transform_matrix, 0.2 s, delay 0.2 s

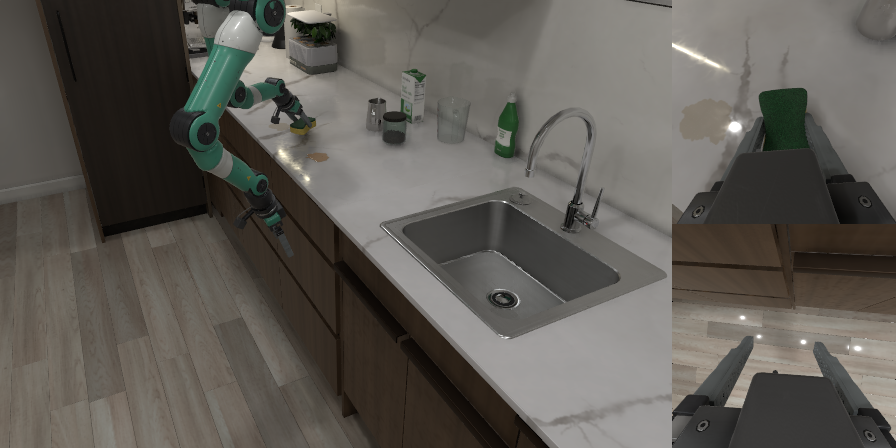R 20 -191 865, 33 14 -93, 2 -99 -14, 80. L 349 429 966, 56 36 -75, 53 -85 -1, 48. Base. Camera -413 -1462 1715, 37 78 -51, 90 -44 -2
right matrix: 0.944 0.023 0.328 0.020 -0.024 -0.990 0.139 -0.191 0.328 -0.139 -0.934 0.865; gripper: 0.080
left matrix: 0.637 0.535 0.556 0.349 0.398 -0.845 0.357 0.429 0.661 -0.006 -0.751 0.966; gripper: 0.048
base: 0.000 0.000 0.000

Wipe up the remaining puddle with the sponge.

right matrix: 0.944 0.023 0.328 0.020 -0.024 -0.990 0.140 -0.191 0.328 -0.140 -0.934 0.865
left matrix: 0.740 0.272 0.615 0.306 0.208 -0.962 0.175 0.319 0.639 -0.002 -0.769 0.952; gripper: 0.045
